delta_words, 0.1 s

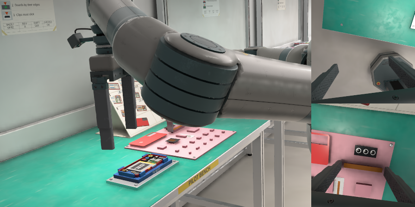R 61 454 1604, 0 100 0, 57 0 82, 108. L -90 229 784, 0 100 0, 27 0 96, 128. Camera 476, -2 22 98, 100 7 0

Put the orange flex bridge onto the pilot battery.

R right 0 tipaway 0 close 15 L tipaway 0
